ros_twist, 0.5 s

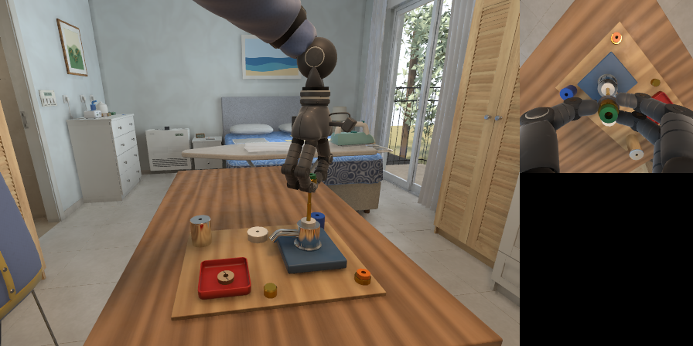R 839 92 996, 0 0 -100, -66 -75 0, 24, tips 0 -23 158, 15 23 160, -15 23 160. Base. Camera 698 -468 1197, 5 96 -28, 100 -5 -1

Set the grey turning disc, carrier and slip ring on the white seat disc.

twist: {linear: {x: 0.000, y: 0.001, z: -0.096}, angular: {x: 0.00, y: 0.00, z: 0.00}}
gripper: {position: 0.009}
thumb: {thumb_x: 0.000, thumb_y: -0.002, thumb_z: 0.000}
index: {index_x: 0.000, index_y: 0.002, index_z: 0.002}
middle: {middle_x: 0.000, middle_y: 0.004, middle_z: 0.001}
cmd_vel: {linear: {x: 0.000, y: 0.000}, angular: {z: 0.000}}
